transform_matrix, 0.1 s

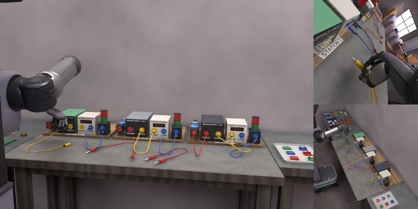R 481 -31 56, -1 1 -100, -21 -98 0, 0, tips 14 31 90, 16 44 92, 6 38 53, -9 36 48. Base. Camera -897 -689 469, 97 14 -19, 15 -99 1
matrix: 0.979 -0.205 -0.009 0.481 -0.205 -0.979 0.006 -0.031 -0.010 -0.004 -1.000 0.056; gripper: 0.000; thumb: 0.014 0.031 0.090; index: 0.016 0.044 0.092; middle: 0.006 0.038 0.053; ring: -0.009 0.036 0.048
base: 0.000 0.000 0.000

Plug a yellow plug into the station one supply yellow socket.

matrix: 0.998 -0.058 -0.011 0.518 -0.058 -0.998 0.005 -0.035 -0.011 -0.005 -1.000 0.045; thumb: 0.016 0.043 0.084; index: 0.018 0.033 0.084; ring: -0.009 0.036 0.047
